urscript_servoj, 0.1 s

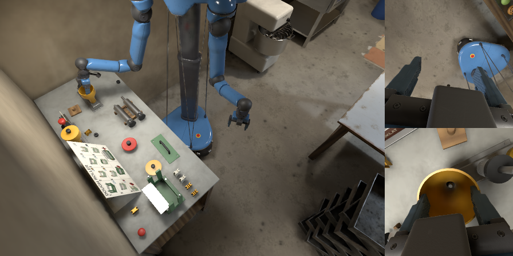R joints 57 12 102 3 -99 -8, 346 -604 185, 17 -18 -97, -74 -67 -1, 74. L joints 40 2 113 0 -115 -40, 351 441 174, 0 0 -100, 0 -100 0, 94. Torso joints 833. Base. Camera 1135 342 1380, -50 -12 -86, -26 97 1
servoj([0.9927, 0.2061, 1.7725, 0.0490, -1.7345, -0.1395]) # right
rq_move(54) # right
servoj([0.6941, 0.0341, 1.9772, 0.0002, -2.0104, -0.6934]) # left
rq_move(0) # left
set_torso([0.833])
set_base([0.000, 0.000, 0.0000])

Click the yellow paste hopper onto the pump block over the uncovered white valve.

servoj([0.9925, 0.2039, 1.7501, 0.0480, -1.7099, -0.1407]) # right
rq_move(33) # right
servoj([0.6912, 0.0336, 1.9788, -0.0008, -2.0113, -0.6909]) # left
set_base([0.000, 0.000, -0.0006])
